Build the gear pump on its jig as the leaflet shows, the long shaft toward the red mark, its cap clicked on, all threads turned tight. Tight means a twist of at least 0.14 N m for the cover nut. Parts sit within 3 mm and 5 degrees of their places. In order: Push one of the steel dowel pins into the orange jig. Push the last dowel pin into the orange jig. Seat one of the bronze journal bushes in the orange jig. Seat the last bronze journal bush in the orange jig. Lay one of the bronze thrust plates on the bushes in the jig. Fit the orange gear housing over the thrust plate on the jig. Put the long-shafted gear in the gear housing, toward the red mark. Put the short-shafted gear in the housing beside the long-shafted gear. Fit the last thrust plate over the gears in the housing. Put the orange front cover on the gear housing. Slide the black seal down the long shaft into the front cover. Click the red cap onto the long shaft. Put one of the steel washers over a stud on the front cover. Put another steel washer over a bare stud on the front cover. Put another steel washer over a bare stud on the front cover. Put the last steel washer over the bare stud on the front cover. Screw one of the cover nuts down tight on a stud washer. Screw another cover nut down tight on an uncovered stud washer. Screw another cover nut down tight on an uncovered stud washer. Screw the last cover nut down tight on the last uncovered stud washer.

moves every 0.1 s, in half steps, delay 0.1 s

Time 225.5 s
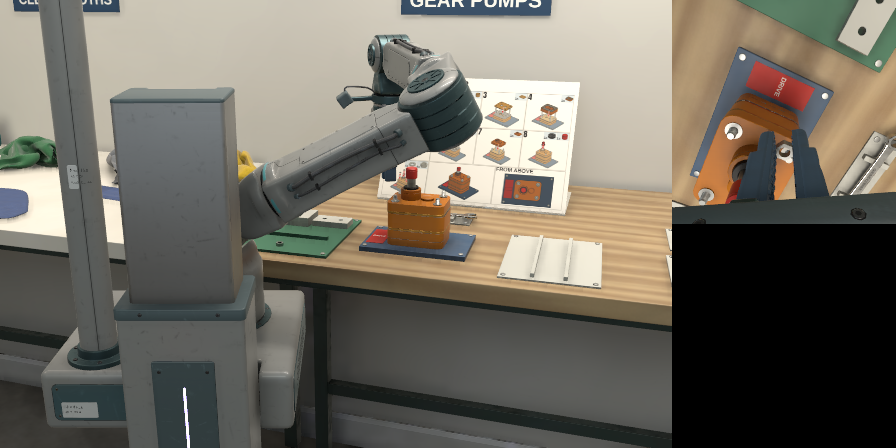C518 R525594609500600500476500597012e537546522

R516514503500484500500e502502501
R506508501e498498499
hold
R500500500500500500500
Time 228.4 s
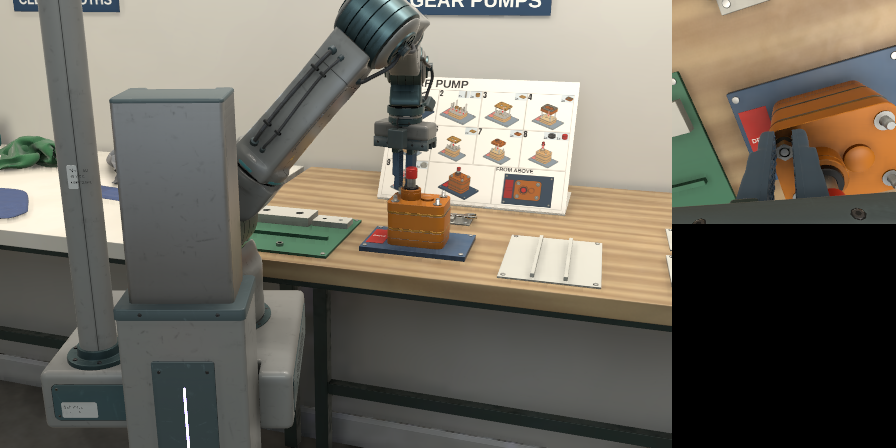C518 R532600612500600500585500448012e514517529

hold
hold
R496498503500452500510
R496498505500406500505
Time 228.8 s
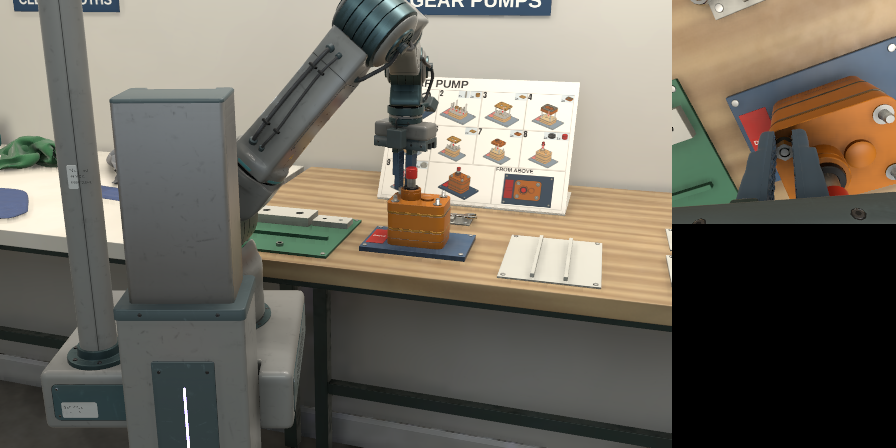C518 R532600612500600500583500445012e514517529

R495500502500380500500
R494502499500378500500e551556480
R493500497500378500500
R495500497500380500500
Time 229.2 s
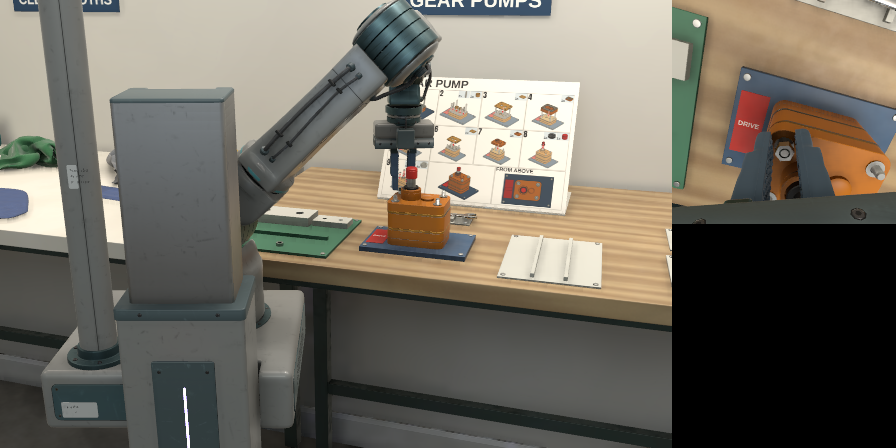C518 R531600612500600500599500514017e522525526

R495500496500380500500
R495502496500380500500e540556490
R496500494500380500500
R498500495500388500500
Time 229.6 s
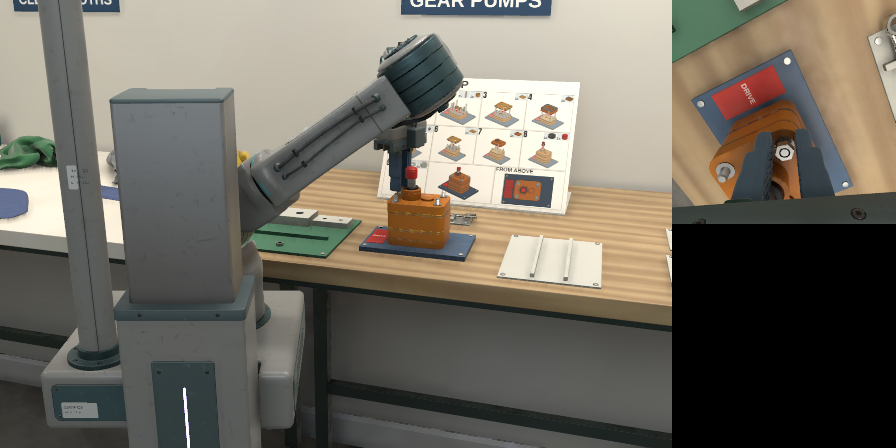C518 R530600612500600500555500583017e531536523

R497500496500428500500e521536499
R498500499500470500500
hold
hold
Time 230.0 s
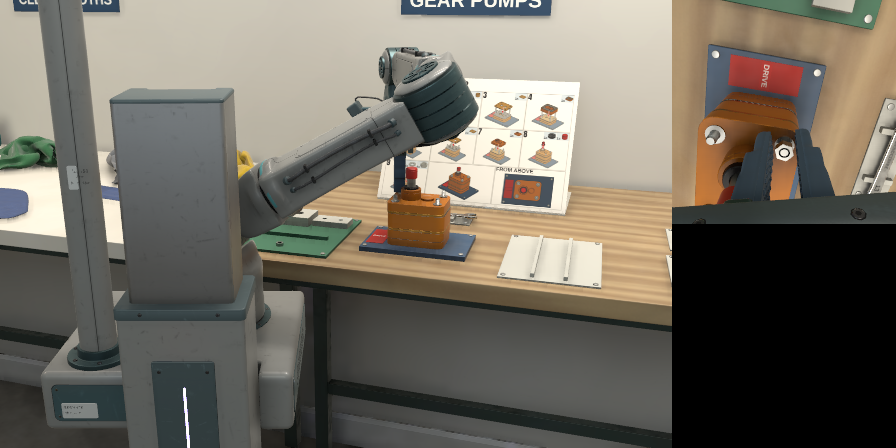C518 R529600611500600500505500600017e535544523

hold
R501500503500548500483
R502500505500598500500
R502500505498624499500e465444508
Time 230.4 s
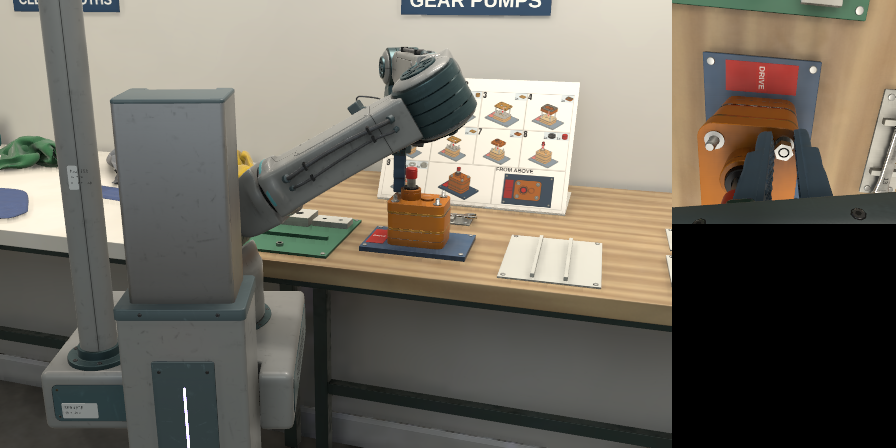C518 R529600611500600500525500597013e534542523

R504498506500626500500
R505498504500624500500
R506498505500624500500
R507498503498626499500e457446517
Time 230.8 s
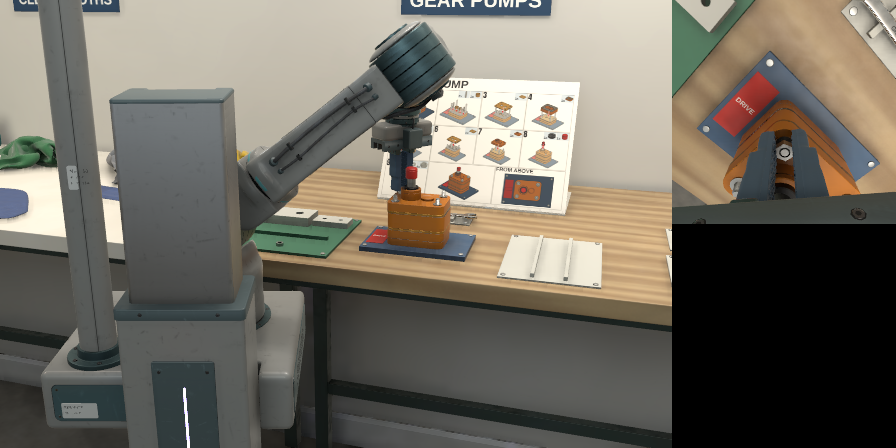C518 R530600612500600500590500543012e527531524

R506498501498626499500
R506498501500624500500
R507498499501616498500
R504496500500576500500
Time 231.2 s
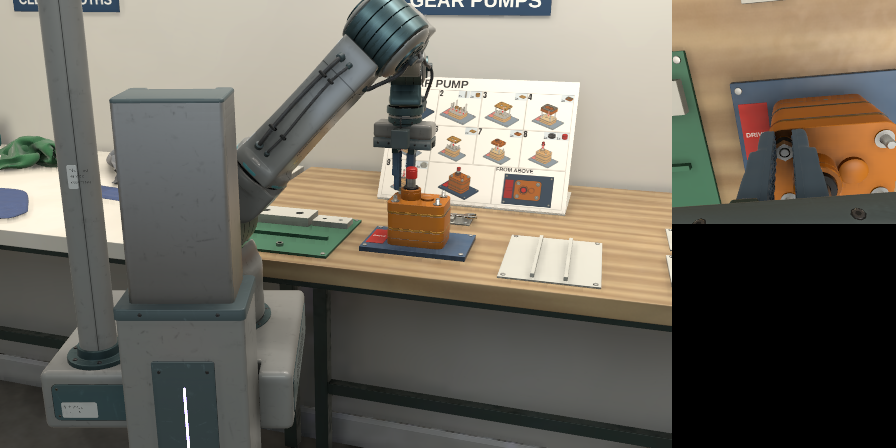C518 R532600612499600500591500459012e517520528

R502496501500532500500
hold
hold
R498496504501452498510
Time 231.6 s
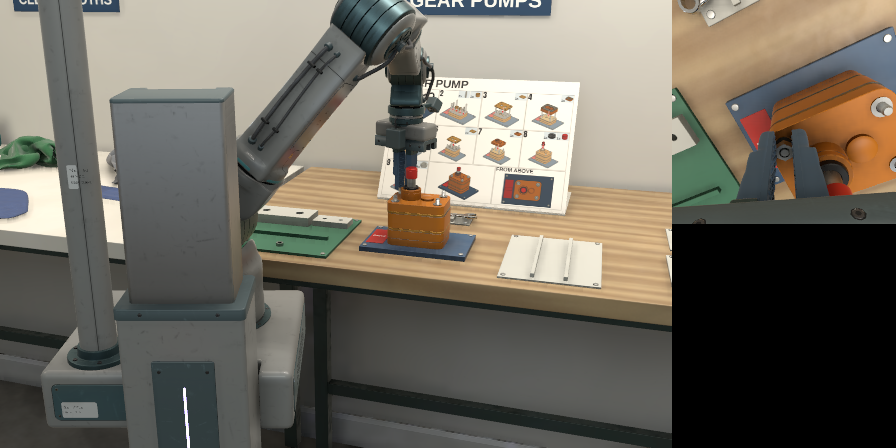C518 R532600612499600500578500438012e513516530

R496498505501406498505
R495498502500380500500
R494502499500380500500
R492500498500380500500e551556482
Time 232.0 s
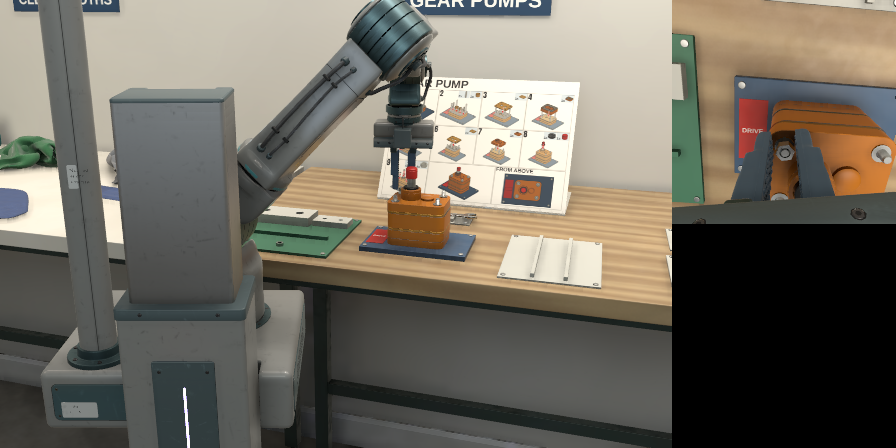C518 R531600612500600500600500495017e519521527

R492500498500380500500e549558485
R495500497500380500500e544558487
R495502496500380500500
R496500494500380500500
